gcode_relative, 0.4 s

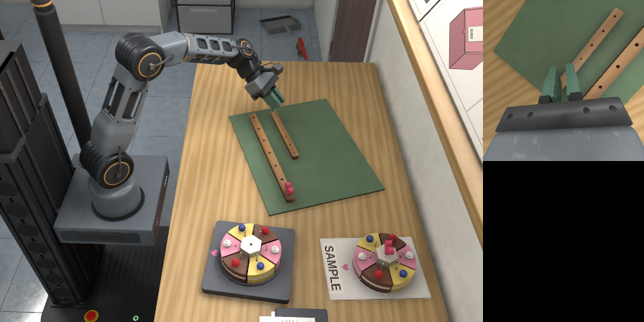R 529 259 86, 63 -31 -71, -43 -90 0, 12. Base. Camera 467 -886 1002, -3 70 -72, 100 4 0

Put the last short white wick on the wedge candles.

G91 G1 X1.3 Y12.5 Z-3.2 A-0.3 B0.1 C0.9 S11.9
